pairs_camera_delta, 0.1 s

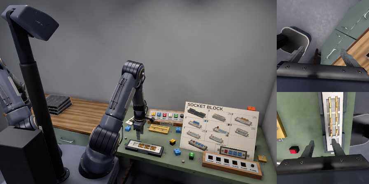R 12 283 1274, 3 90 43, -36 41 -84, 52. L -737 177 1293, 3 90 43, -18 -42 89, 110. Base. Camera 877, -3 -90 -43

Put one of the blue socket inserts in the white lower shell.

R: position x=-30 y=-21 z=+48 rotation rx=-0.1 ry=+1.0 rz=+0.4 | L: position x=+0 y=+0 z=+0
